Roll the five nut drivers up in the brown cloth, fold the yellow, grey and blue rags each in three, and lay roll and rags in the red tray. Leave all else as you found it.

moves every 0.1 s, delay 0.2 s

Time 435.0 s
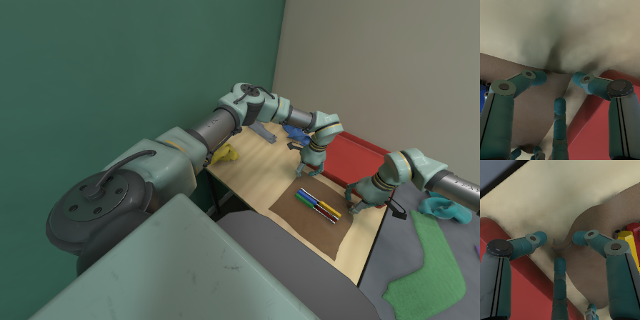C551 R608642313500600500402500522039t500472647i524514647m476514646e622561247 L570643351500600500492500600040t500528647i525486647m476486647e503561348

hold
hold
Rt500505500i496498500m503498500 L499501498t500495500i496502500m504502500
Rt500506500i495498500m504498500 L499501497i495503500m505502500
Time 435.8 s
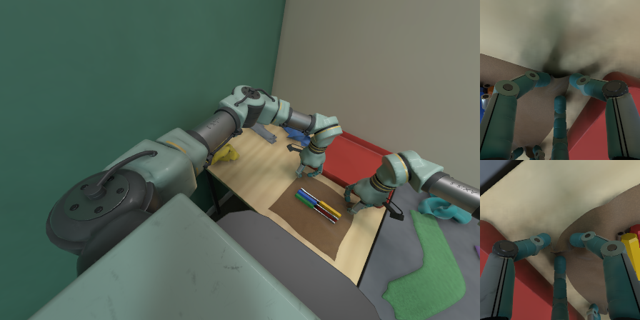C551 R608644313500600500403500522030t500478647i520512647m479512647e622562247 L570644350500600499492501600030t500522647i520489646m479489647e503562347

Rt500506500i496497500m504497500 L498501496t500495500i496502500m505502500
Rt500506500i495497500m505497500 L497501496t500495500i496502500m505502500
R499500498t500506500i495497500m505497500 L497501496t500495500i496502500m505502500
Rt500506500i495497500m506497500 L497501497t500495500i496502500m505503500
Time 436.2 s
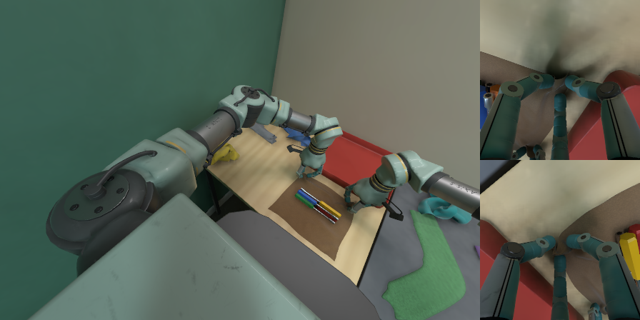C551 R607644313500600500403500522020t500485647i515509647m481511647e622562247 L571644349501600499491501600019t500516647i516492646m483491647e503562348

Rt500506499i495497499m501499499 Lt500494500i496502500m501500500
Rt500506500i495497500 Lt500493499i495503500
Rt500506500i495497500 Lt500493499
Rt500505500i495497500 Lt500493499i495504500
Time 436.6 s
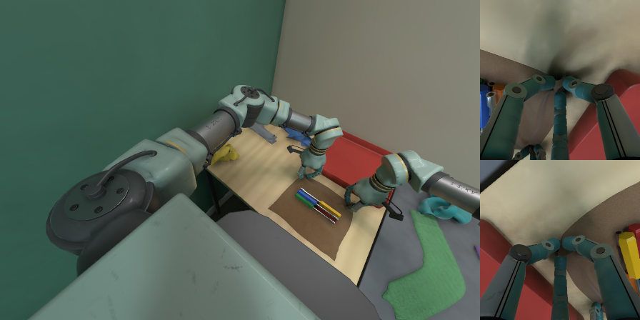C551 R607644313500600500403500522009t500492647i510506647m484510648e622562247 L570644348501600500492501600013t500512648i512492647m485492647e503562348

Rt500506499i495497499 Lt500494500i496503500
Ri495496499 Lt500493499i500501499
Ri494496499 Lt500494497i494505497m506503498
Ri494495499 Lt500490494i489509493m511507495
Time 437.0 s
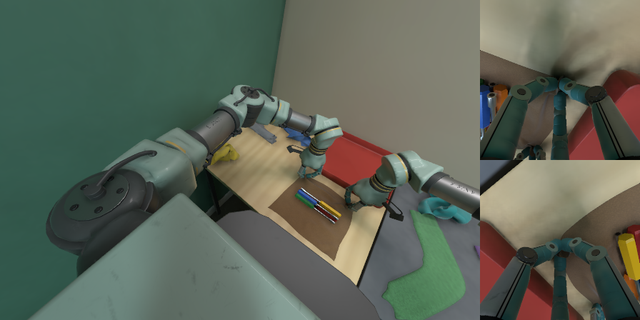C550 R607644312500600500403500522005t500496648i507505648m483510647e622562247 L570644349501600500492500600007t500506648i509493648m485491647e503562348

Rt500506497i494496497m504498499 Lt500488493i485512491m515509493
Rt500510495i490493493m509495496
Rt500514492i485490489m513492494 Lt500488493m510505494
Rt500514492i485489489m511493494 Lm507502496
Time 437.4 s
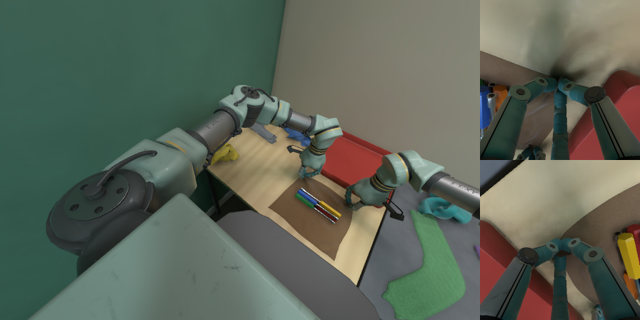C550 R607644313500600500403500522004t500496649i506505649m485509646e622562247 L570644349500600500492500600001t500505648i509492647m491497645e503562348

hold
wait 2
R498498499 L498498498
R498495498 L498494497
R497491497501498500500 L497490497500502499500
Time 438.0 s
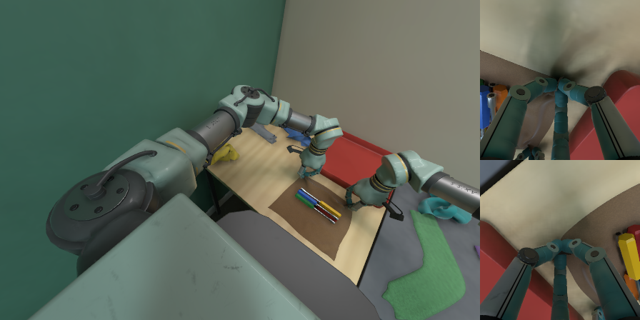C550 R607644313500600500403500522001t500497648i505506648m488508645e622562247 L570644349500600500492500600000t500505648i508493647m492498644e503562348

R497489496503495501500 L496487497499505497500
R496489496505490503500 L495488496497510495500
R496491496507486505500 L495490495495514493500
R496492496508483506500 L495491496494517491500
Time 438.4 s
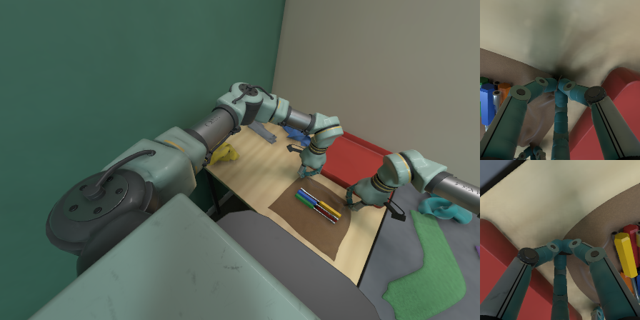C551 R606642311499600501402499520001t500497648i505506648m488508645e623561246 L569642347501600499494501600000t500505648i508493647m492498644e501560348

R496493495509482507500 L495492496494518491500
R496492495509482507500 L495493497495518491500
R496493495509483506500 L495493496495517491500
R496494495509483504500 L495494495496517490500
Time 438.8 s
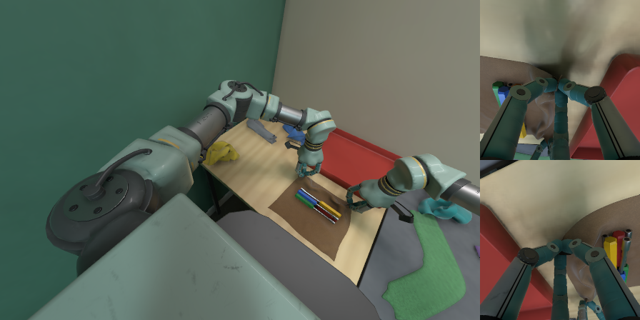C551 R605639311492599509400492501001t500497648i505506648m488508645e627561239 L568639346510599492513507599000t500505648i508492647m492498644e494561352

R496495495510483503500 L495495495497517489500
R496496495511482502500 L494496496498517489500
R496496495511482502500 L494496496499517489500
R496497494510483502500 L494496496499517489500
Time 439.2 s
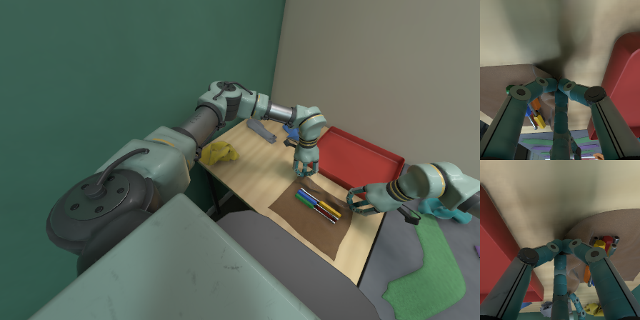C551 R604637309483597518403487478001t500497648i505506648m488507645e630562232 L567637345519597483535509593000t500505648i508492647m492498644e487562354

R496496495510483502500 L495496496499517489500
R496496495511483502500 L495496496498517489500
R497497495511483502500 L495497496498517490500
R497497495510484502500 L495497496499516491500
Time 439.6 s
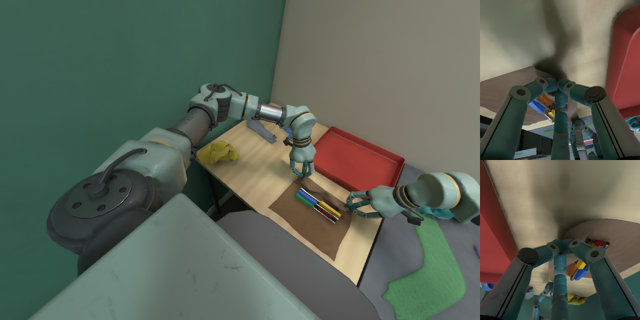C551 R602636308476594526411489456001t500497648i505506648m488507645e632564226 L566636343528593477555504583000t500505648i508492647m492498644e480565355

R497497496508486502500 L496497496499514491500
R497497497505491502500 L497498497499509494500
R499498498503496501500
hold
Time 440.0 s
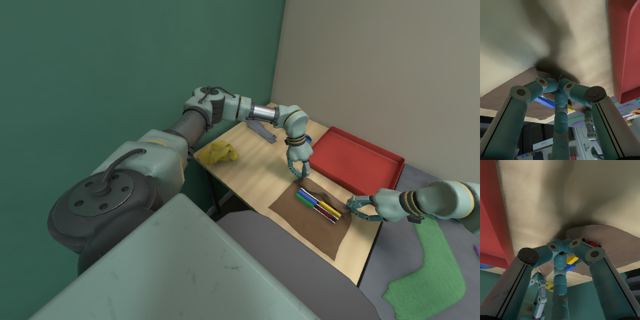C551 R601635307467589531422493438001t500497648i505506648m488507645e633567221 L564635342534589469571497570000t500505648i508492647m492498644e475567356

hold
hold
L499499499501500500500
hold
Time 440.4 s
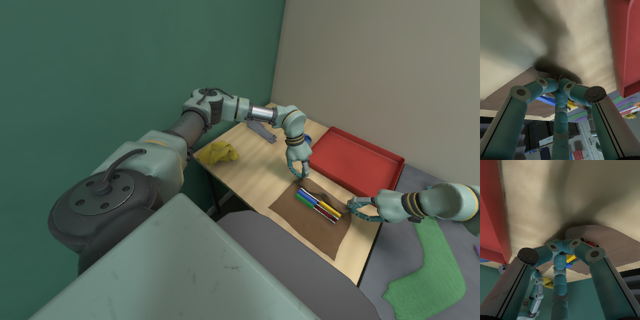C551 R601635307465588532425494435001t500497648i505506648m488507645e633567220 L564635342535588467573496568000t500505648i508492647m492498644e475568356

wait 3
L499498499
hold
R498498499500499499500 L499498499500501500500
R498498498502494498500 L498498499502505498500
R498498498505489496500 L497498498503510495500
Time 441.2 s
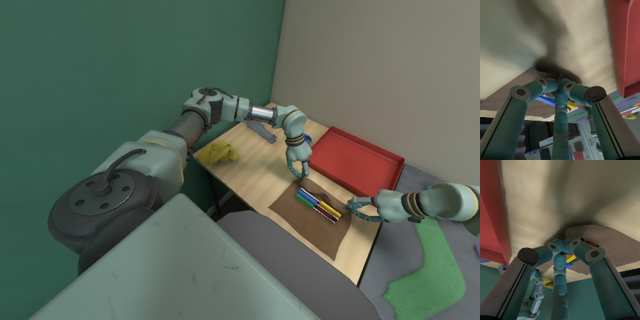C551 R601635307465588532424494435001t500497648i505506648m488507645e633567220 L564635342535588468574496568000t500505648i508492647m492498644e475568356

R498498497508485495500 L496498497505514493500
R497498496510483494500 L496498497505516492500
R497498496510482494500 L497498497506517491500
R497498496510481494500 L497498497506517491500
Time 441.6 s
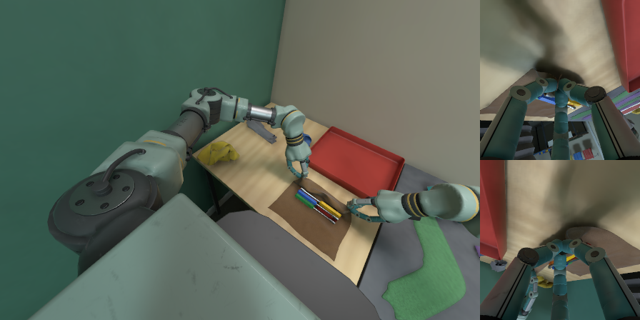C551 R601635306465588533432500427001t500497648i505506648m488507645e633567219 L563635341535588467580490560000t500505648i508492647m492498644e473568356

R497498496509481494500 L496498497506517491500
R497497496510481494500 L496498497506517491500
R497497496509482494500 L496497497506517491500
R498498497510482494500 L496497497506516491500
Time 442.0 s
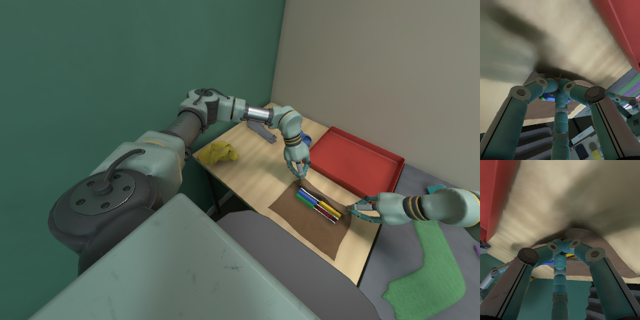C551 R600635305464586535451515414001t500497648i505507648m488507645e634568217 L563634341538586466589477541000t500505648i508492647m492498644e471568356

R498498497510482494500 L496497497506516492500
R498498496510481494500e501498498 L496498497506516492500
R497497496509481494500e501497498 L497497497506517492500
R497497497509482494500 L496498498506517491500
